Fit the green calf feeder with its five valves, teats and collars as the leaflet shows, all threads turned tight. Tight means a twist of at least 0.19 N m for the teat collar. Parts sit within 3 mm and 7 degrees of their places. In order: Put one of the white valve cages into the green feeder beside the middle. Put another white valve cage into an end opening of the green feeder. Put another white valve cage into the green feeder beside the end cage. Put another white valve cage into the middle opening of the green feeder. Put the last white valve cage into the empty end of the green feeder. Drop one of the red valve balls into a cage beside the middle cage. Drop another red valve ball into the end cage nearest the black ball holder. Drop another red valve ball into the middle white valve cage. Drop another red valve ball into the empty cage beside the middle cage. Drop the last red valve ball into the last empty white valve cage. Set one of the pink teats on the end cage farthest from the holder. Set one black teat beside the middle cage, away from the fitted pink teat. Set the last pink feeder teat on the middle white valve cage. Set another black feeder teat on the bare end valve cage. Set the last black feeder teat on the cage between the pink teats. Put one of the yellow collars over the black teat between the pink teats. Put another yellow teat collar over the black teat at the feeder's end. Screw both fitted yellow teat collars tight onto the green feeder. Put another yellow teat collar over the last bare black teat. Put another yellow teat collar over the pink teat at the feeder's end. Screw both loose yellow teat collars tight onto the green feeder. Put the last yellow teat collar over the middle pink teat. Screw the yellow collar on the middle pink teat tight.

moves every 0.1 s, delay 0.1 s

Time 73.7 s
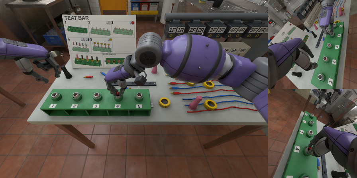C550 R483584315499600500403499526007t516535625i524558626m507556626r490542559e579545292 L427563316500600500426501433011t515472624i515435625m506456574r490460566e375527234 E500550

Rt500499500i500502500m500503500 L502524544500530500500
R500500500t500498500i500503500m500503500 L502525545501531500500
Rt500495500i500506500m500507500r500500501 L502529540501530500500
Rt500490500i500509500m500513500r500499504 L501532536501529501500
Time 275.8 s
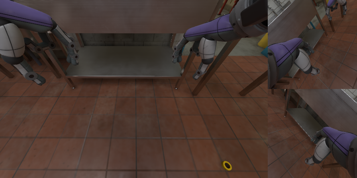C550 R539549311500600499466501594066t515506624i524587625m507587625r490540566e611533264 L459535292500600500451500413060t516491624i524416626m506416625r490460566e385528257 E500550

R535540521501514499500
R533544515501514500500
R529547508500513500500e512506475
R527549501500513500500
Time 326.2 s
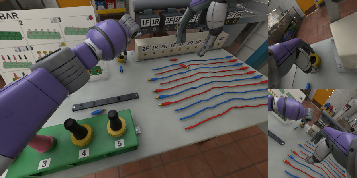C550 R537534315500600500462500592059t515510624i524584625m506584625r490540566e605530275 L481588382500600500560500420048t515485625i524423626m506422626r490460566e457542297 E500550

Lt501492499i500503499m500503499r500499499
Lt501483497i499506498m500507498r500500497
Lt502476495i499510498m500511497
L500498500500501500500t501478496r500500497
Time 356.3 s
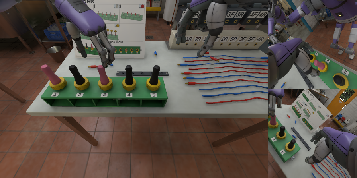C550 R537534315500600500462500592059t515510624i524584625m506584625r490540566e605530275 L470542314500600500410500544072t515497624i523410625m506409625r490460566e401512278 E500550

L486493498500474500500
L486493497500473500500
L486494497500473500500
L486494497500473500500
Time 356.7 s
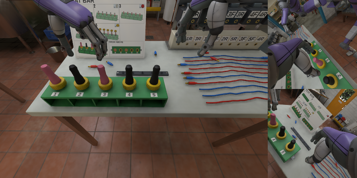C550 R537533315500600500462500592059t515510624i524584625m506584625r490540566e605530275 L465539313500600500400500507072t515497624i523410625m506409625r490460566e392510268 E500550

L486494498500474500500e485496476
L487493498500474500500
L487493497500474500500e488502480
L486493497500473500500e490505483
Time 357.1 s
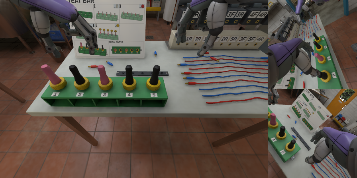C550 R537534315500600500462500592059t515510624i524584625m506584625r490540566e605530275 L459536312500600500405500470072t515497624i523410625m506409625r490460566e386510258 E500550

L487494498500474500500e491505485
L488494498501477500500e493505488
L491496498500482500500e495503491
L493497499500487500500e497503495
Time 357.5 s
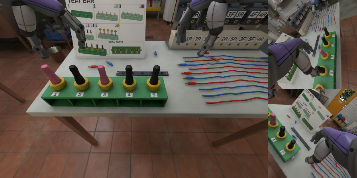C550 R537534315500600500462500592059t515510624i524584625m506584625r490540566e605530275 L454534311500600500422500438072t515497624i523410625m506409625r490460566e382512252 E500550

L497498500500493500500e499499497
hold
hold
hold
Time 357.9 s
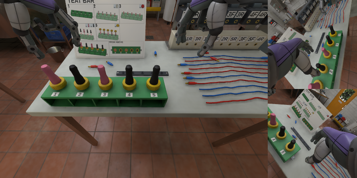C550 R537534315500600500462500592059t515510624i524584625m506584625r490540566e605530275 L452533311500600500430500429072t515497624i523410625m506409625r490460566e381512250 E500550

hold
hold
hold
hold
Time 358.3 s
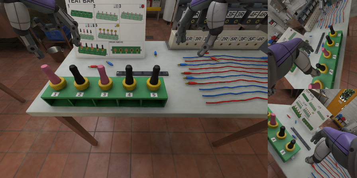C550 R537533315500600500462500592059t515510624i524584625m506584625r490540566e605530275 L452533311500600500430500429072t515497624i523410625m506409625r490460566e381512250 E500550

hold
hold
hold
hold
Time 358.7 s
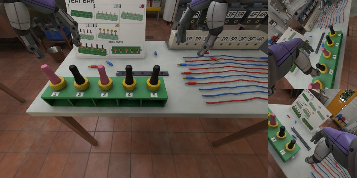C550 R537533315500600500462500592059t515510624i524584625m506584625r490540566e605530275 L452533311500600500430500429072t515497624i523410625m506409625r490460566e381512250 E500550

done
